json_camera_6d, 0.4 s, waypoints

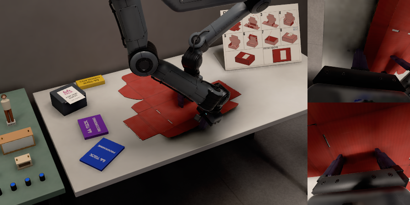R 163 -10 1764, 1 81 59, -82 34 -46, 94. L 202 96 1610, -18 60 78, -55 -72 43, 0. Base. Camera 1045, -1 -81 -59
{"right": {"position": [0.163, -0.010, 1.764], "rotation": [0.573, 0.481, -0.663, -0.819, 0.344, -0.459], "gripper": 0.094}, "left": {"position": [0.202, 0.096, 1.610], "rotation": [-0.815, 0.349, -0.462, -0.550, -0.716, 0.430], "gripper": 0.000}, "base": [0.000, 0.000, 0.000]}

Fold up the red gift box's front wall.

{"right": {"position": [0.166, 0.001, 1.767], "rotation": [0.576, 0.478, -0.663, -0.817, 0.344, -0.462], "gripper": 0.094}, "left": {"position": [0.183, 0.065, 1.608], "rotation": [-0.840, 0.398, -0.369, -0.517, -0.794, 0.320], "gripper": 0.000}, "base": [0.000, 0.000, 0.000]}
